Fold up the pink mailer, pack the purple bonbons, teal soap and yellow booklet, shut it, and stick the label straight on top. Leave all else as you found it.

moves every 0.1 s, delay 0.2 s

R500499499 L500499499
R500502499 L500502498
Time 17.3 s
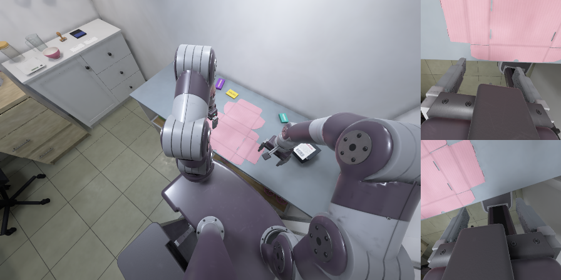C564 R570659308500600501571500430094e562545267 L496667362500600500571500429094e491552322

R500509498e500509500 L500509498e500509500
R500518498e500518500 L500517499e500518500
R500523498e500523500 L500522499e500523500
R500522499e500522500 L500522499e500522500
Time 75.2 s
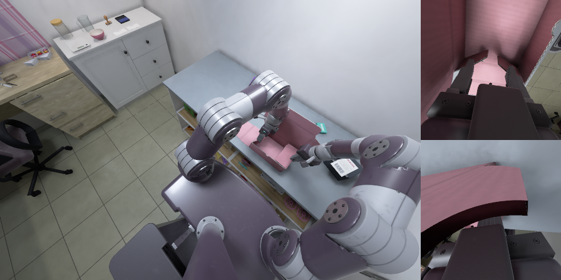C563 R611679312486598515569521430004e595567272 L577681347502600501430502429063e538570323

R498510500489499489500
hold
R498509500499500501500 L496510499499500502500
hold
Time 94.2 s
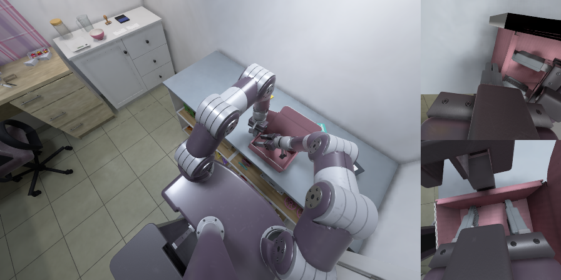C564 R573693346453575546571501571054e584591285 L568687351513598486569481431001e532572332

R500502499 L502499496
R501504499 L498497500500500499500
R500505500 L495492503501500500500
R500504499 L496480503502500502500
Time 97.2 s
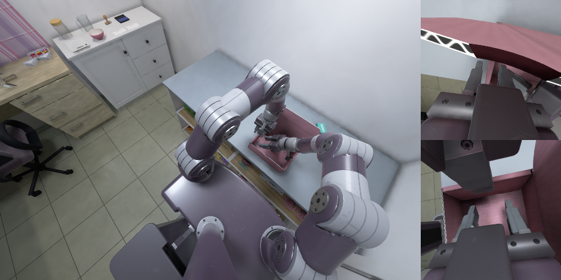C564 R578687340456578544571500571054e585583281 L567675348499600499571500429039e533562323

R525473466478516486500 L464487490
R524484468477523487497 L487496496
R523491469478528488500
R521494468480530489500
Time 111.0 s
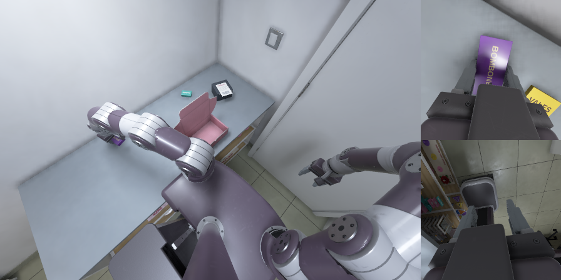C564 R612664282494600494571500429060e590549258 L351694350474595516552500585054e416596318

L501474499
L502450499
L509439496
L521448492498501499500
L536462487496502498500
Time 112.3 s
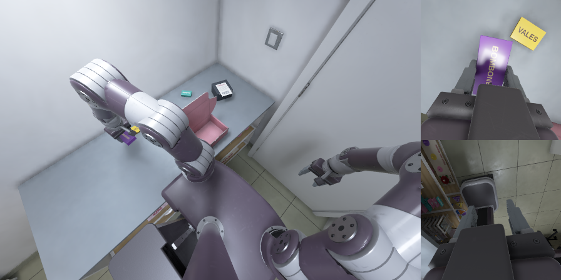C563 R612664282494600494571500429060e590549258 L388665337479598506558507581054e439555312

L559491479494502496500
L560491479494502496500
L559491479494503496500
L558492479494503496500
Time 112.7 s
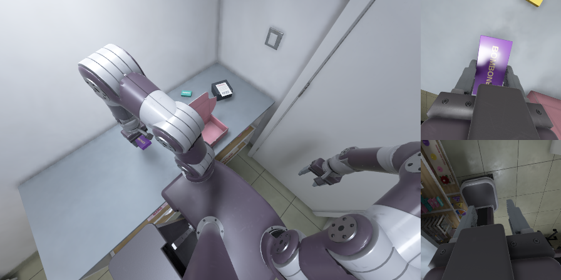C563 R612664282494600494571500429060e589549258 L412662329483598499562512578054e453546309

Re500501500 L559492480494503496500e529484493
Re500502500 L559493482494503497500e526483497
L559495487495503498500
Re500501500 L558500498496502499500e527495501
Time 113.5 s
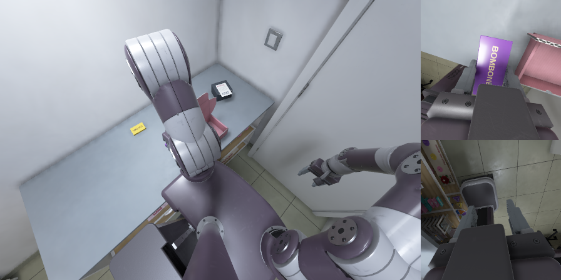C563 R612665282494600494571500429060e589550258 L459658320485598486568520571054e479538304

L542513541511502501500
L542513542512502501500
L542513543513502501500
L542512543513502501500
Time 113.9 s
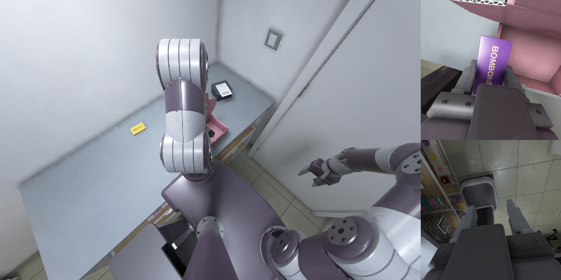C564 R612665282494600494571500429060e589550258 L478664335481598497569516571054e487543310

L541514542513502501500
L534525536511501501500
L524537528508501500500
L512546517505501499500
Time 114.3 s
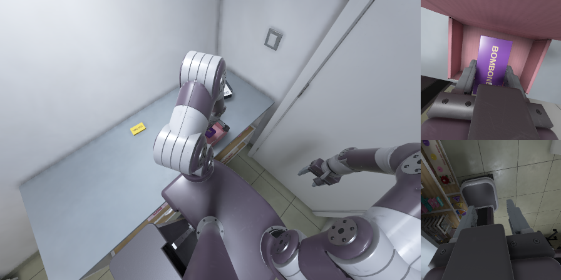C563 R612665282494600494571500429060e589550258 L495670353478596514570506571054e496553314

L503549507503501499500
L499539501
L499524499501500500512
L500511498
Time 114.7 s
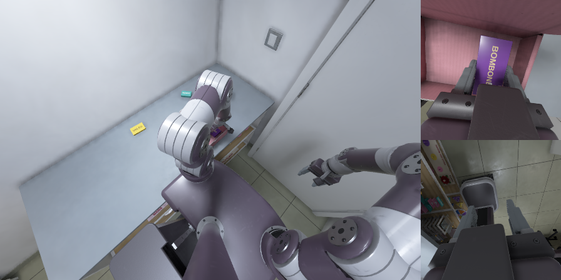C564 R612665282494600494571500429060e589550258 L501688361478595521571501570054e501570321

hold
hold
hold
hold
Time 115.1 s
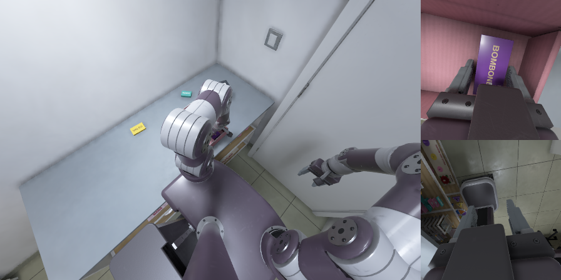C564 R612665282494600494571500429060e589550258 L501695361478595522571501571066e502577322

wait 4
L499500500
hold
L499499499
L499499499
hold
L500495499
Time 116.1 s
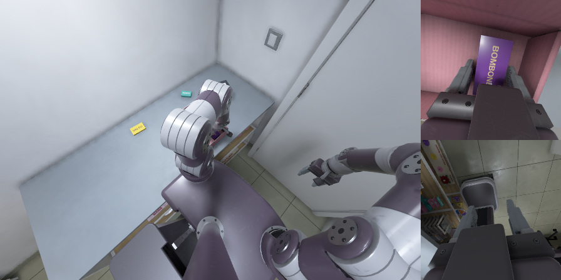C564 R612665282494600494571500429060e589550258 L501695361478595522571500570066e502577322

Re500501500 L500475498e500475500
L500452497500501499503
L498442492498501499500
L492445485495501499508
L480457473488504498500
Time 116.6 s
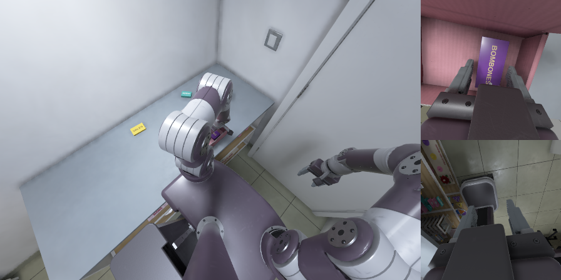C564 R612666282494600494571500429060e589551257 L501686361479595522572500570069e501568321

L468471461482506497509
L461480456480507497500
L458482455481508496505
L456483458485508496500
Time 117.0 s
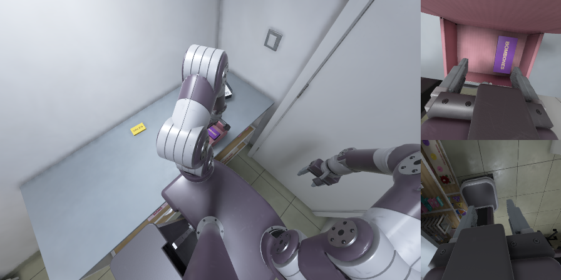C563 R612666282493600494571500429060e589551258 L494667351482598509575507565086e495548317

L453483462490507497503
L449484467496507498500
L448485473502507498500
L448487480506506498500
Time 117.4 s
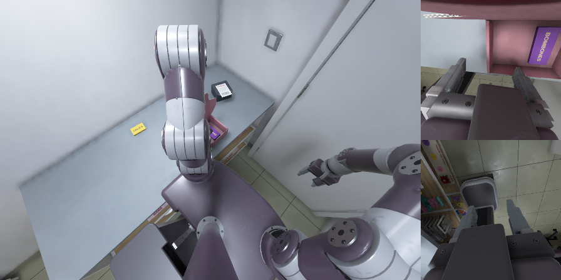C564 R612666282493600494571500429060e589551258 L475660334488599491583515554094e484539314

L449488485509505499500
L452489489510505499500e484494480
L454490492511505499500
L455491496511505499500
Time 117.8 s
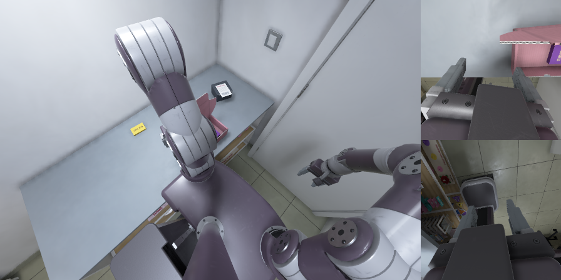C563 R612666282493600494571500429060e589551258 L454655326493600500588507547094e474534305

L456495511510507500500
L460501529510509500500
L476508545506510500500
L492512554503509501500
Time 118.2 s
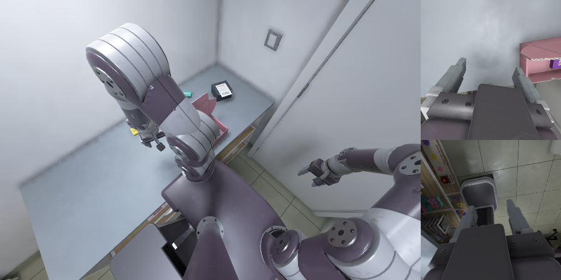C563 R612665282493600494571500429060e589551258 L436652327496599515592497540094e467534299

L503514558501508502500
L508514559500507502500
L510514559501507501500
L511513559502507501500
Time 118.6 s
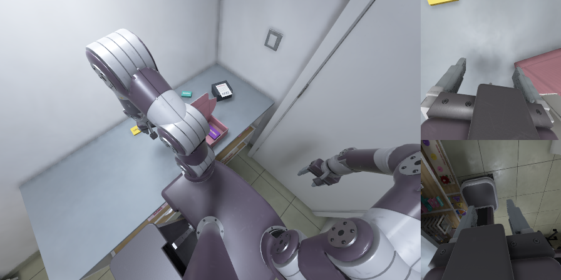C563 R612665282494600494571500429060e589551258 L431657347498598520596496527094e459541311

L512512558503508501500
L514512559504508501500
L516511559505507501500
L517511558506507501500
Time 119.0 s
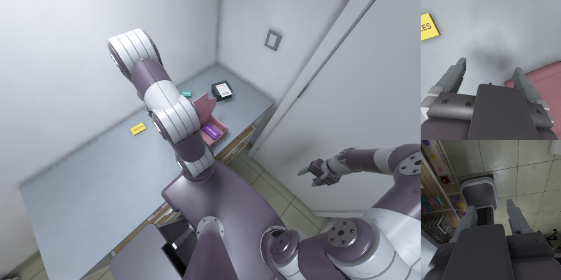C564 R612665282494600494571500429060e589551257 L435663371499598521599497517094e458548327

L518510558506507501500
L518510559506508500500
L517510559507508500500
L518510559507507500500
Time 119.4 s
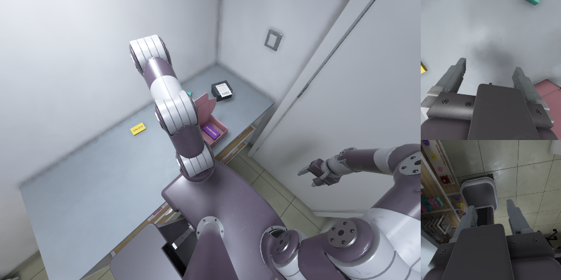C564 R612665282494600494571500429060e589551257 L442668396500596527600498506094e460558341

L518510558507507501500
L518510558507507501500
L518510558507508500500
L517509555506507500500
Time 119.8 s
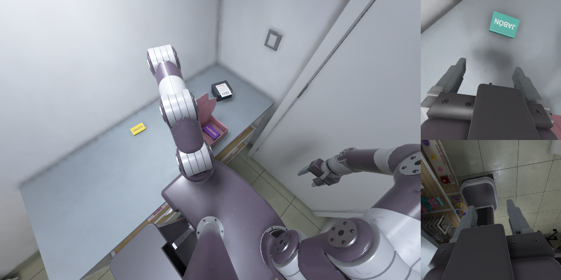C564 R612665282494600494571500429060e589551257 L449673420503594534600499496094e464571352

L511505535504504500500
hold
L501498501
hold
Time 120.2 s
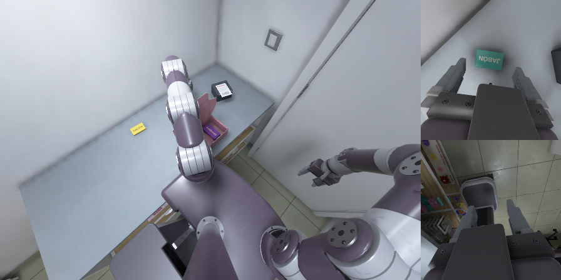C564 R612665282494600494571500429060e589551257 L456678440505592539599500487094e466587360

hold
Re497504498 L499517502501499500500
L498534503501498500500
L499537501
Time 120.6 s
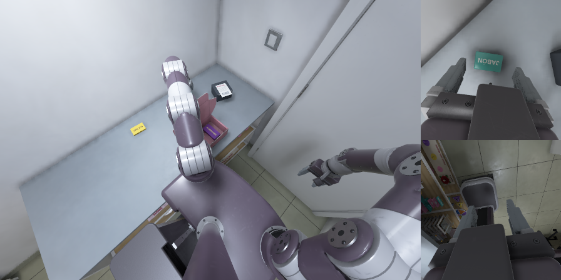C564 R612665282494600494571500429060e589551257 L456677441506592540599500487094e467587361

L499526500501499500495
L500521498
L500516498
L500509499
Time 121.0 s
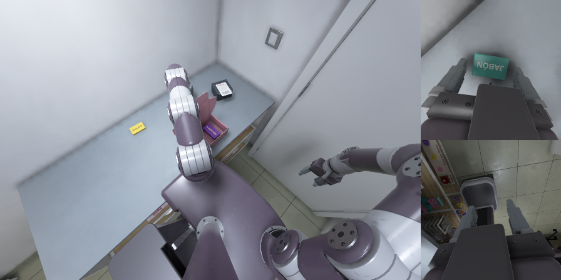C564 R612663282494600494571500429060e588549256 L456689442505591540599500489089e466597362

L500502499
hold
L500498498500500500495
hold
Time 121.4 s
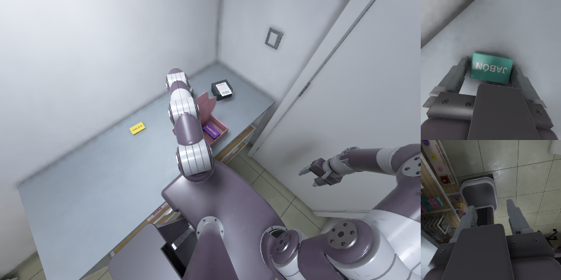C564 R612663282494600494571500429060e588549256 L455694442505591541599500489089e466601363

hold
L500499499500500500495
hold
L500498499500500500495
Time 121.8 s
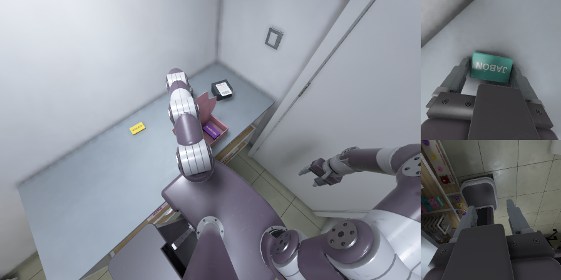C564 R612663282494600494571500429060e588549256 L455694442505591541599500489084e466601363

hold
L500498499500500500495
hold
hold
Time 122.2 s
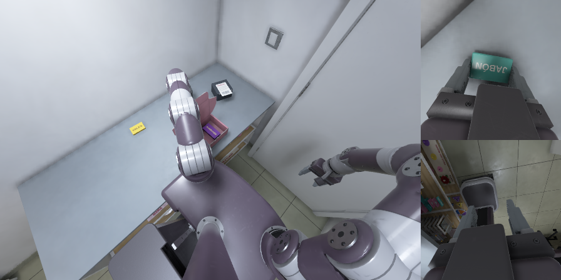C564 R612663282494600494571500429060e588549256 L455694442505591540599500489075e466601363

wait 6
L501498498
hold
hold
L500498498
hold
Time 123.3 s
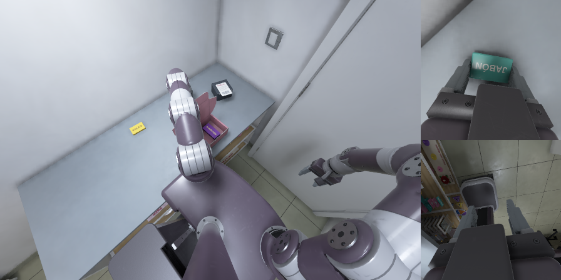C564 R612663282494600494571500429060e588549256 L456694442505591540599500489074e466601363

L500494499
L500474499
L499452497
L497442488499499500500
L494447476497497500500
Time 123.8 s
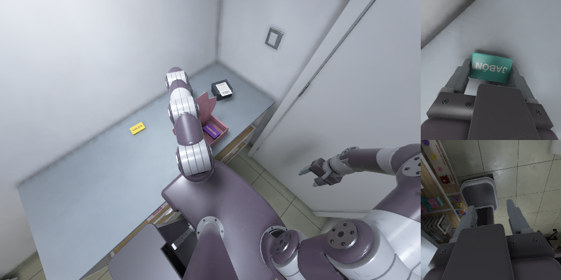C564 R612663282494600494571500429060e588549256 L456690442505591540599500489074e466598362

L490464460495495499500
L486481447494492497500
L483492440493491497500
L483495438492491497500
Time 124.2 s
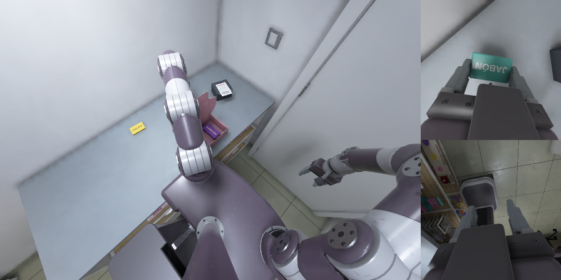C564 R612663282494600494571500429060e588549256 L453670434503592538600499493074e466576356

L484496438492492497500
L484496438492491497500
L484495438492491498500
L485495438492491498500
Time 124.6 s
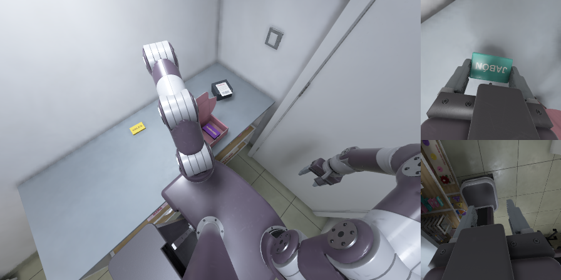C564 R612663282494600494571500429060e588549256 L446668410503595530600495506074e462563346

L486494438493491498500
L487493438493492498500
L488491438494492498500
L490490439496491499500
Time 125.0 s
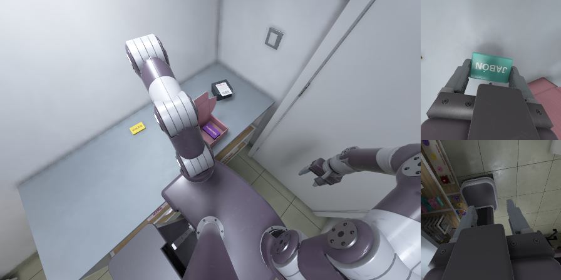C564 R612663282494600494571500429060e588549257 L440666385503598521598493519074e459554335

L492488439497491500500
L494487438497492501500
L495486439498492501500
L496485440498491501500
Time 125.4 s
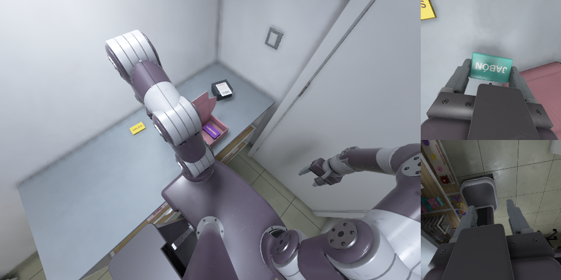C564 R612663282494600494571500429060e588550257 L435662360502599517595493531074e458546321

L502485440497491502500
L511486443495490502500
L528490453491489502500
L544495467488489501500
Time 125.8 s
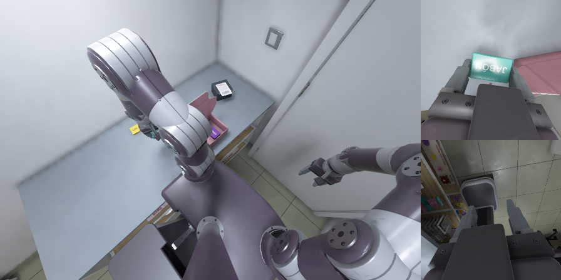C563 R612663282494600494571500429060e588549257 L434656336498599515590495543074e463538306

L554500486487490501500
L558504500487491501500
L556508510491492502500
L553511518495492503500
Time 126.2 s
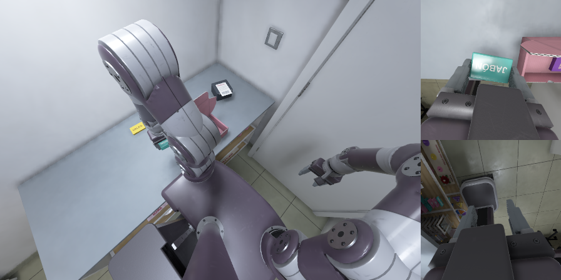C563 R612663282494600494571500429060e588549257 L449653322494600500583505556074e474533300

L546516528502491505500e518511529
Re500499500 L540520537509491507500e520515531
L532524544515491509500
L525528546519492510500
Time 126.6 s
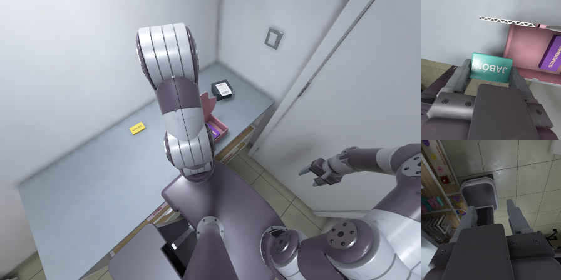C563 R612663282494600494571500429060e588549257 L471657330487599491574516565074e483536308

Re500499500 L517537537516494508500e520541517
L510546525511497505500
L504549514506499502500
L499546506
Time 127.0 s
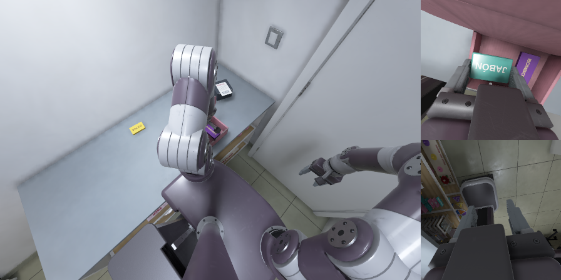C563 R612663282494600494571500429060e588549257 L481670347473596510565510576074e492550317

L498535501502500500500e503530516
L499522499501500500512
L501510499
hold
